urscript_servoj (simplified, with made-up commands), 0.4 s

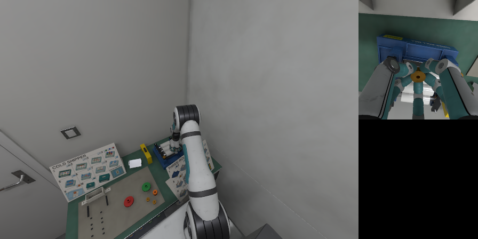R joints 22 48 96 2 33 -70, 598 -210 190, 6 -1 -100, 69 72 4, 19, tips 0 -18 145, 17 -6 146, 10 14 146, -10 14 146, -17 -5 146. Torso joints 872. Base. Camera 16 137 1033, 67 -44 -60, -55 -83 0
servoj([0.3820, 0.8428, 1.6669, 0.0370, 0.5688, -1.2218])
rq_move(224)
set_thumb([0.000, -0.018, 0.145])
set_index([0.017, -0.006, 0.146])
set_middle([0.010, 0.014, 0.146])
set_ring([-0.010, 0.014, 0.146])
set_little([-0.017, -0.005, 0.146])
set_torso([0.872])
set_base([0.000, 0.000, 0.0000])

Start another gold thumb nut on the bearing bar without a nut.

servoj([0.4682, 0.9686, 1.4736, 0.0574, 0.6434, -1.5348])
rq_move(248)
set_thumb([0.000, -0.006, 0.140])
set_index([-0.001, -0.001, 0.135])
set_middle([0.000, 0.003, 0.138])
set_ring([0.001, 0.001, 0.136])
set_little([0.000, -0.003, 0.137])
set_base([0.000, 0.000, -0.0002])
